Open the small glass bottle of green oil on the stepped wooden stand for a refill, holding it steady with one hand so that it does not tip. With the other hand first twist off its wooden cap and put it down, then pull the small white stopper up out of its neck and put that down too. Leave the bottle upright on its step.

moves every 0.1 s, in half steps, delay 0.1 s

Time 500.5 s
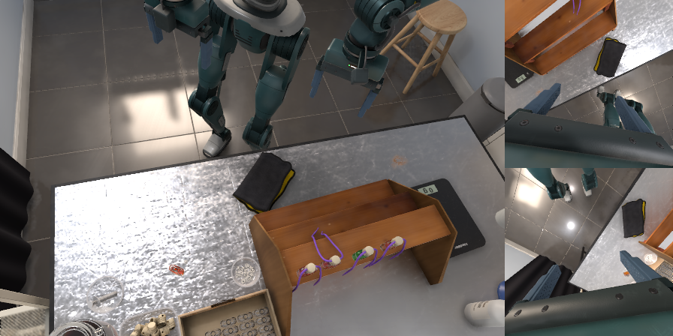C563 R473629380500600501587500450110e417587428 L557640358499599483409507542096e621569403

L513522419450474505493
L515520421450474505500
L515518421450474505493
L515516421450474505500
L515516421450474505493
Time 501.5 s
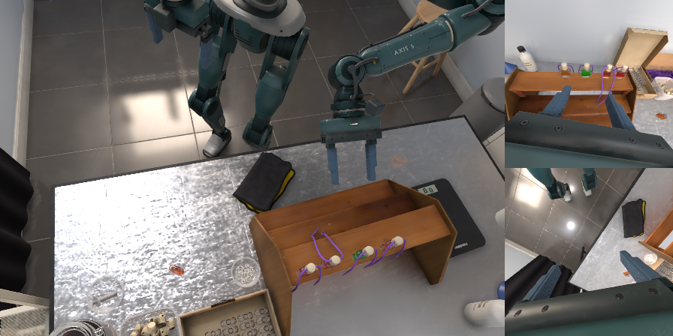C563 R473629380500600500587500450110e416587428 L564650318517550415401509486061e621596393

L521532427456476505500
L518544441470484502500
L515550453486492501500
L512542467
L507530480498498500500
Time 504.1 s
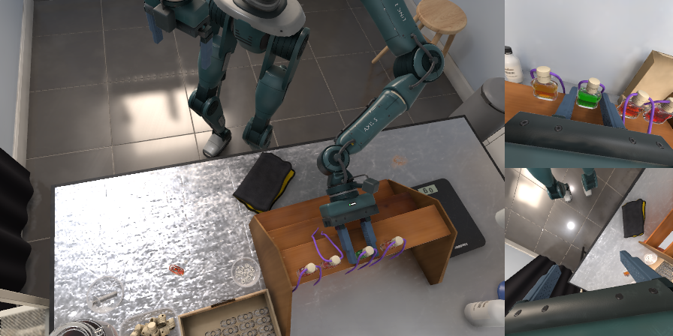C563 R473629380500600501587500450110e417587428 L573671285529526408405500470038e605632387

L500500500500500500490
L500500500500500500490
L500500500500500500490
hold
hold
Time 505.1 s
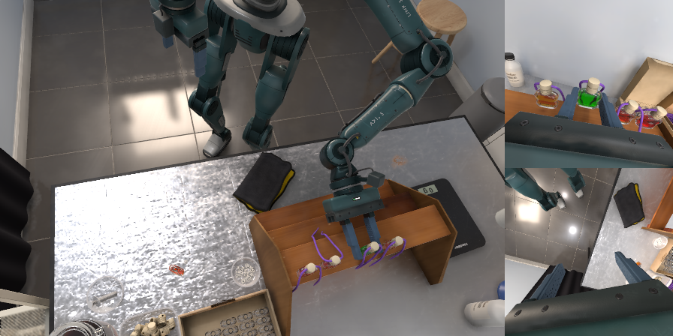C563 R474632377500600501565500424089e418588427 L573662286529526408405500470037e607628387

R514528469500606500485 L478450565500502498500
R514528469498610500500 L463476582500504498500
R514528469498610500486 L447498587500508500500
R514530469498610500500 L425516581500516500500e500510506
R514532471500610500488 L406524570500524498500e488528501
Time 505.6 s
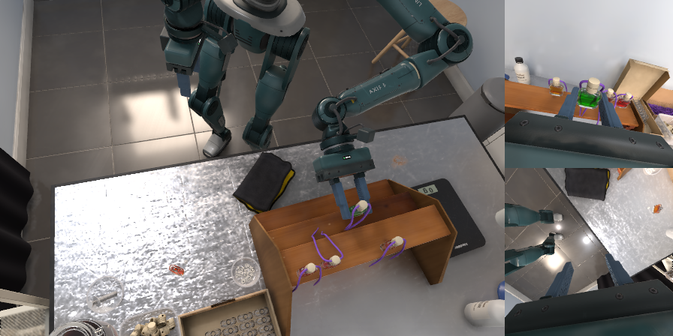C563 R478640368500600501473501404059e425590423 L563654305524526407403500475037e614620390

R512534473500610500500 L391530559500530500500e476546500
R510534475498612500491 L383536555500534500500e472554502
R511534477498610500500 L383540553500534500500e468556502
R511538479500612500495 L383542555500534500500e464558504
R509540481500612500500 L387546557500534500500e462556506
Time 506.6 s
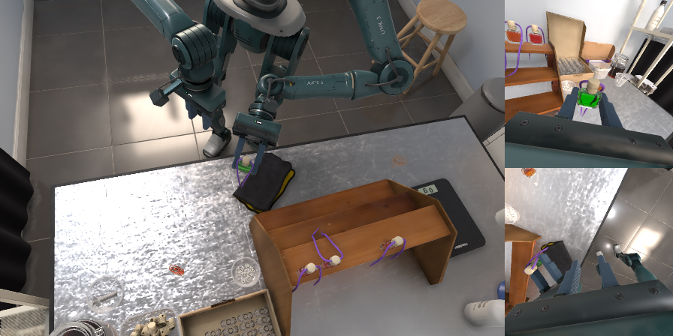C563 R483660358500600500427500568033e438600418 L505676338470526408405500532037e597646393

R500544500500610500500 L406558568500530500500e455542515
R500544500500608500500 L410556564500528500500e453538515
R500544500500602500500 L429544553500522500500e463526512
R500542500498592500500 L454530535500514500500
R500532500498572500500 L479514517502508500500
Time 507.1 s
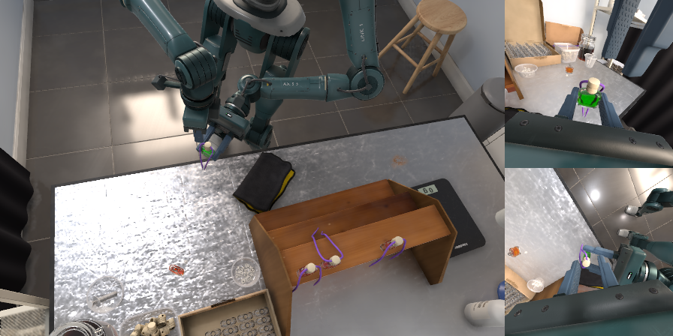C563 R483672358500600501516499599033e439607419 L483690355449526418415501553037e585657397

R500522500500550500500
R500510500500528500500 L500500500
hold
R500500500
hold
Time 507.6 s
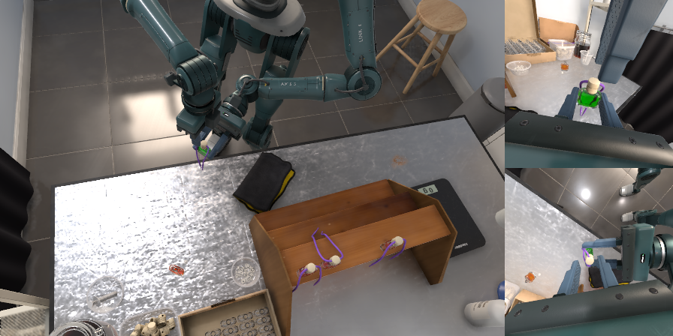C563 R483676358500600500546500589033e440610419 L482691356447527420417500555037e583658397

L500500500
hold
hold
R504508500500512500497
R506518498500526500500
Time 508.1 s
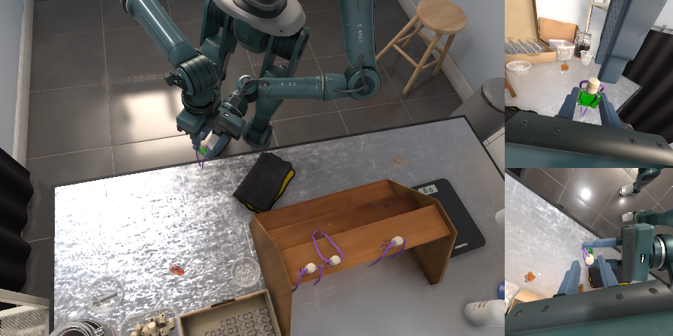C563 R483676358500600500547500588033e440610419 L482691356447526420417500555037e583658397

R508528496500528500500
R506532498500522500500
R504528500500512500500
R500522500
R500512498
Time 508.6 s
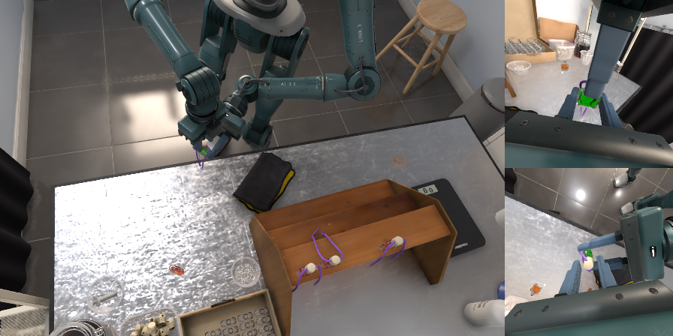C563 R485683358500600500562500578030e444613419 L482691356447527420417500555037e583658397

hold
hold
R500500502500500500470
hold
hold
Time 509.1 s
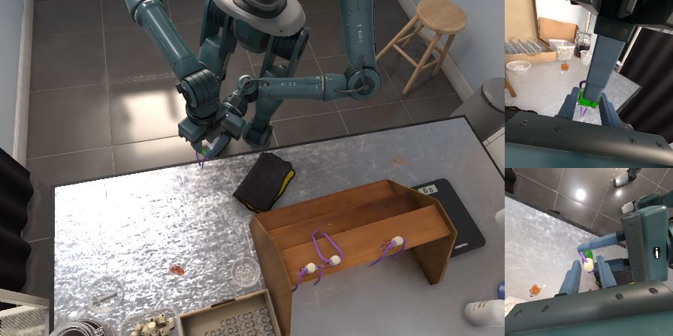C563 R485684358500600500562500578030e444614419 L482691356447527420417500555037e583658397

hold
hold
hold
hold
hold
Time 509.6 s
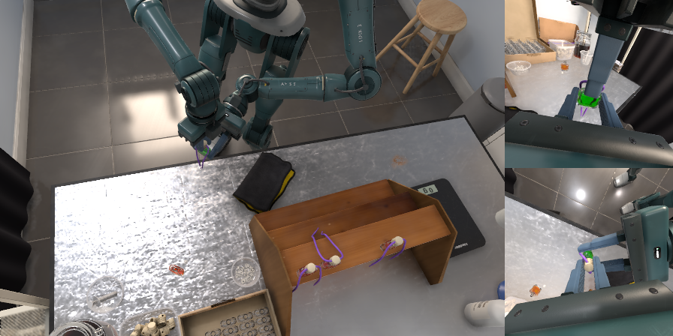C563 R484684357500600500562500578017e444614419 L482691356447526420417500555037e583658397

hold
hold
R500500500500478500500 L500500500500502500500
R500500500500450500500 L500500500500504500500
R500500500502420500500 L498500500500508500500
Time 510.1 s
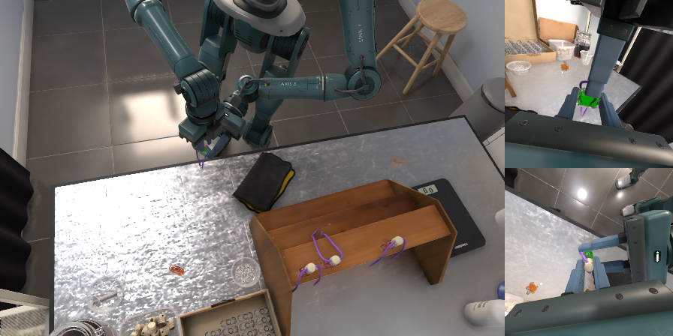C563 R484684357500600500558500582017e444614419 L482691356447526420417500555037e584658397

R500500500502396502500 L498500500500510500500
R500498500500386502500 L498498498500510502500
R500498500500386500500 L500498498500510500500
R500500502502386500500 L500500498500510500500
R500500502502386500500 L500500498500510500500
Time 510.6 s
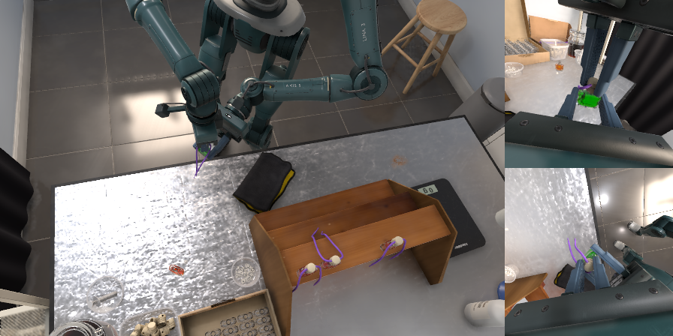C563 R484684357500600500472500596017e444613419 L482691356440526424421500562037e586655396

R502500502500384500500 L500500498500510500500
R500500502500384500500 L500500498500510500500
R500500502502386500500 L500500498500508500500
R500500500502386500500 L500500496500508500500
R500500500500386500500 L500500496500510500500
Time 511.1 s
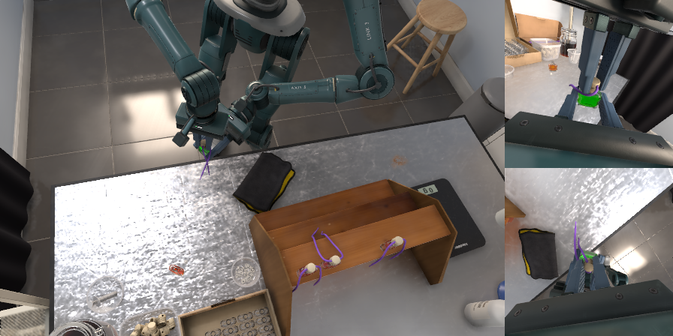C563 R484684357500600500401500513017e444612419 L481691357433526431428500570037e589653394

R500500502500386500500 L500500496500510500500
R500500502502386500500 L500498498500508500500
R500500502502386500500 L502498496502508500500
R498500502502386500500 L500498496502510502500
R498502502500386500500 L500500496500510502500
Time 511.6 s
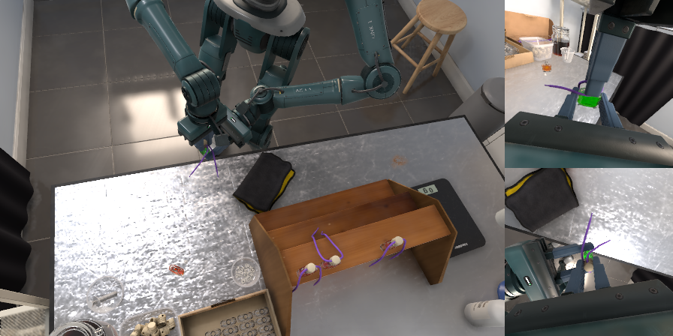C563 R485684357500600500439500421017e444611419 L481691357427527437435500576037e591650392

R498502500500386500500 L500498496500508502500e505488490
R498500500502386500500 L500498496500508500500
R498500500502386502500 L500498496500508500500
R500502502500386500500 L502498498500510502500
R500500502500384500500 L502498498500510502500
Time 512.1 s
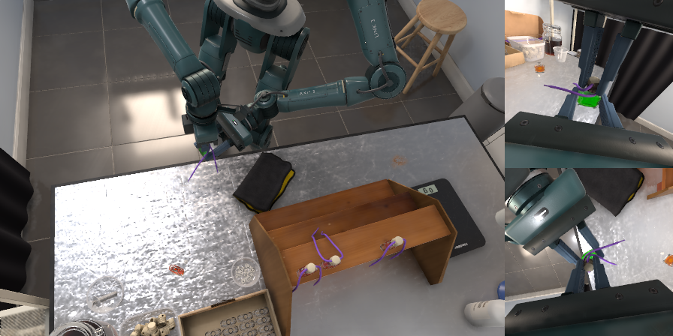C563 R485684357500600500528500404017e445611418 L481691357422527444442500581037e593647390

R498500502502386500500 L500498498500508502500
R498500500502386500500 L500498498500508502500
R498500500502386500500 L500498498500510500500
R500500500500386500500 L500496498500510500500
R500498500500388500500 L500496498500508502500
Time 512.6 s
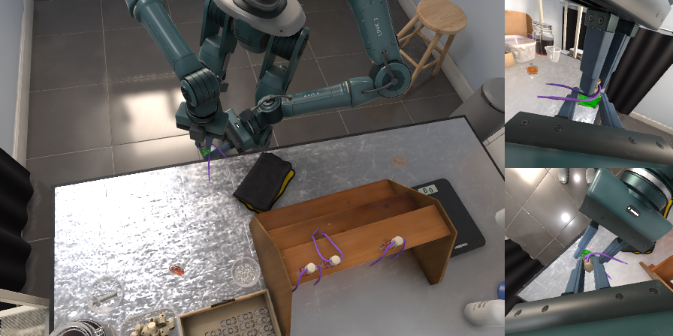C563 R484683357500600500599500487017e444611418 L481691357416527452450500587037e595645390

R500500502502404502500 L498498498500506502500
R500500502502428502500 L498498498500506502500
R502496502500460500500 L500498498
R500492502
R500494502502498498500
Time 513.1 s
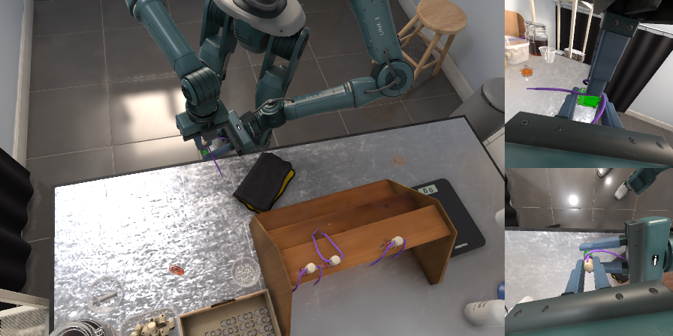C563 R484683357499600499587501550017e444610418 L481691357414526457455500589037e596645390

R500498502502500500500
hold
hold
hold
hold
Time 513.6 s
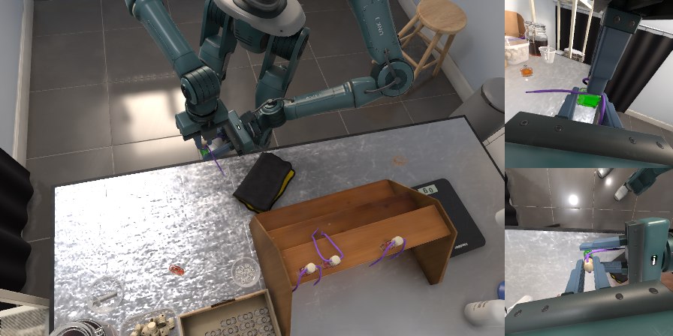C563 R484682357500600500586500550017e444610418 L481691357414526457455500589037e596645390

R502492502500516500500
R502482502500534500500
R502468502500558498500
R500460500500580498500
R498458498500590500500
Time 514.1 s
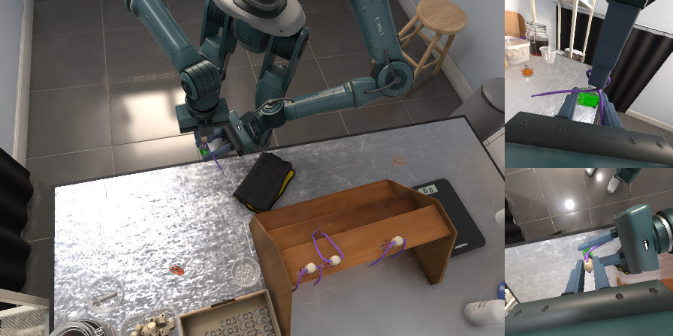C563 R485678358500600500598500522017e443608418 L481691357414526456455500589037e596645390

R500458498500592500500
R496468494500590496500
R489482487498590494500
R481506477495590490500
R474522468491592489500
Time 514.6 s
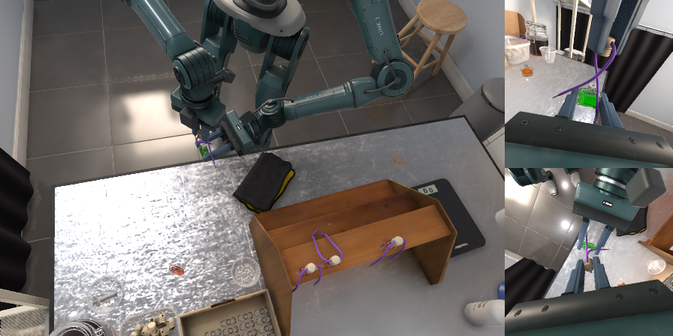C563 R483670356502600499582498442017e441603418 L481691357414526456455500589037e596645390

R466536462489590487500
R461542458487588487500
R461546456487588487500
R459544454487590487500
R459544454487588487500
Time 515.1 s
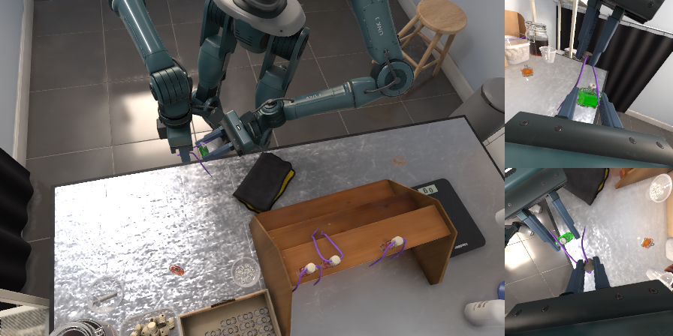C563 R474680345507599485512484402017e438609420 L481691357414526456455500589037e596645390

R457546457487590485500
R458552467487590485500
R461558478491588487500
R466566498495580486500
R471568518499570486500
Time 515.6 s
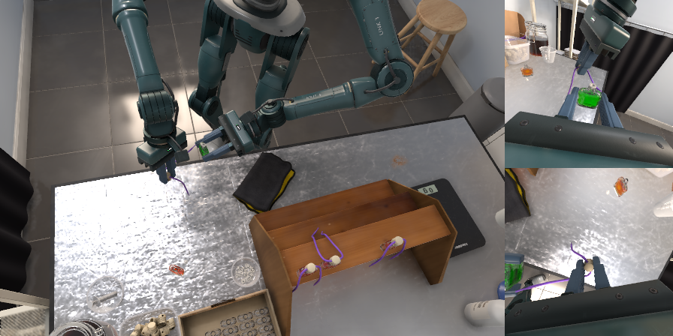C563 R463694336502596471435479427017e441617421 L481691357414526456455500589037e596645390

R472568530501558486500
R478566533501552486500
R482564535503548488500
R482560533503546488500
R486546525503536490500
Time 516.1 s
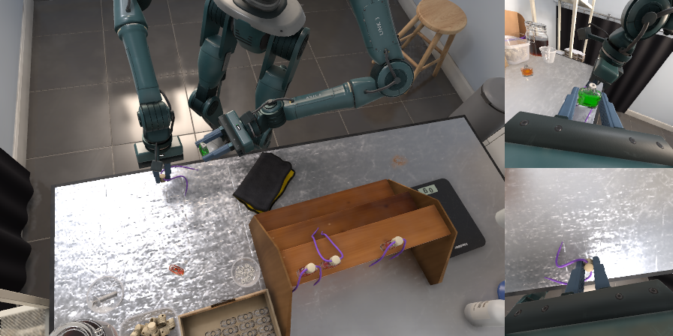C563 R457712344499596473406490468017e439627425 L481691357414526456455500589037e596645390

R489530519502524494500
R497514508
R498504502500502500500
hold
hold
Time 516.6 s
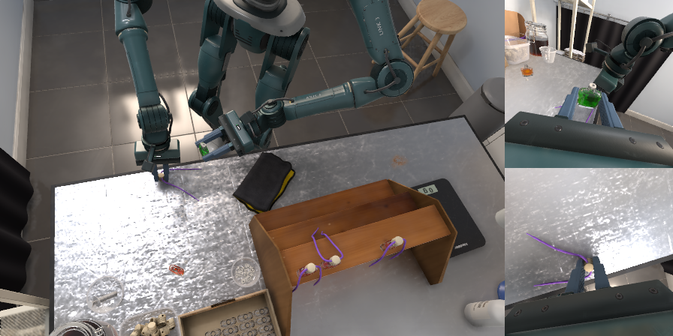C563 R455718348499597474402494483017e438630427 L481691357414526456455500589037e596645390

R500500500500500500500
R500504500
R500508500
R502510500
R500510500
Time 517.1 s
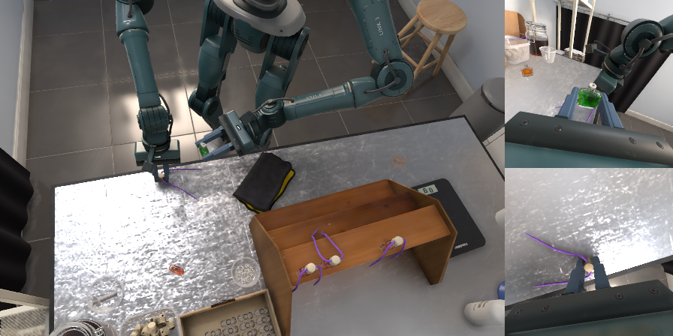C563 R455718348499597474402494483017e439631427 L481691357414526456455500589037e596645390

R500500500
hold
hold
hold
hold
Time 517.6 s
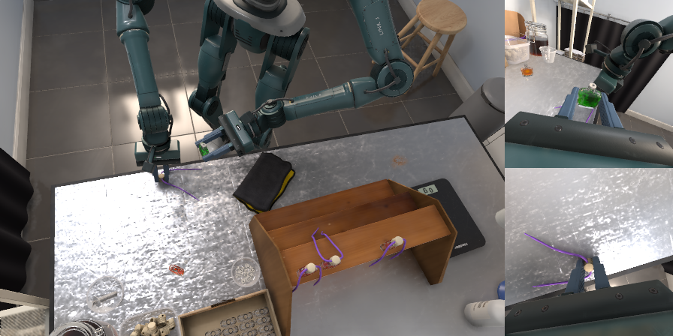C563 R455718347499597474402494483017e439631427 L481691357414526456455500589037e596645390

hold
R500500500500500500512
hold
hold
hold
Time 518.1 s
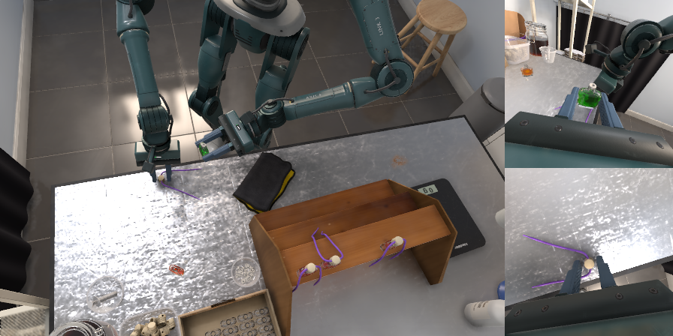C563 R455718347499597474402494483029e439631427 L481691357414526456455500589037e596645390

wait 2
R500488502
R500474502
R500450504504500500500
R504428506508500500497
R508408505514500499500
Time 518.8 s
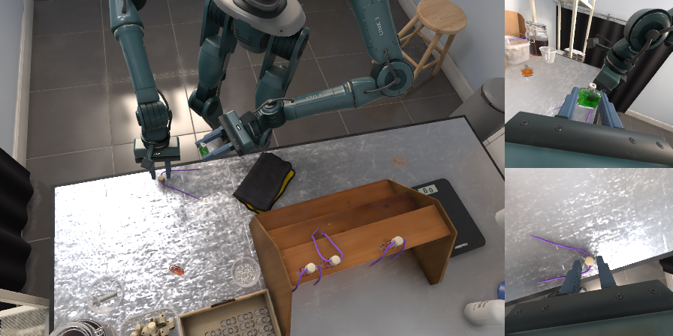C563 R455713348499597475402495483029e434627426 L481691357414526456455500589037e596645390

R510398505520498499496
R514394507524498499500
R521396509524500499500
R541410513522510499500
R565428518518522499500
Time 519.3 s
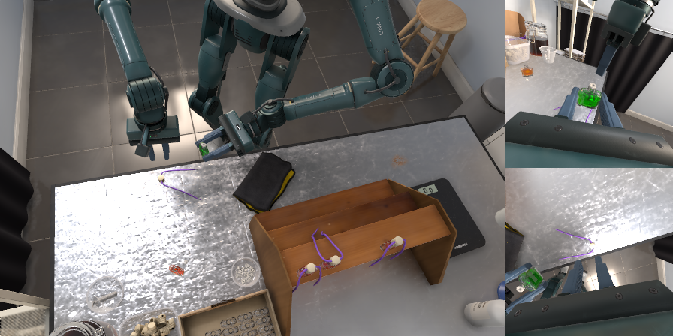C563 R458687350500600492402498482024e431613422 L481691357414526456455500589037e596645390

R588460523510532499500
R598488526504536500500
R592508524502534500500
R575516519500530500500
R543520511500518500500
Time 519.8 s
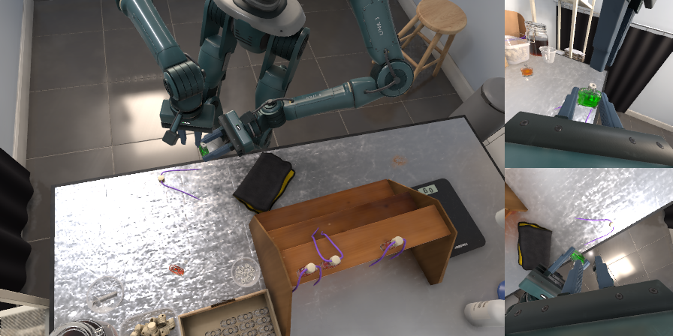C563 R479677356500600500400500508024e441609419 L481691357414526456455500589037e596645390

R514518503
R500512500
hold
hold
hold
